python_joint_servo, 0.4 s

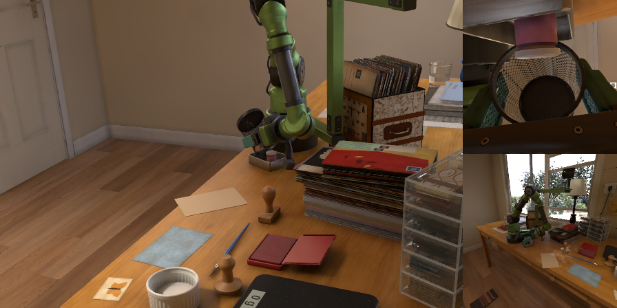R joints -51 38 20 128 -63 103 145, 130 99 71, 9 -90 -42, 99 14 -9, 81. Camera 696 1487 600, -30 -88 -36, -94 35 -6
arm.servo_j([-0.895, 0.657, 0.352, 2.238, -1.096, 1.793, 2.528])
arm.gripper.move(0.081)

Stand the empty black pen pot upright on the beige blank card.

arm.servo_j([-0.761, 0.350, 0.428, 2.353, -0.950, 1.602, 2.425])
arm.gripper.move(0.072)
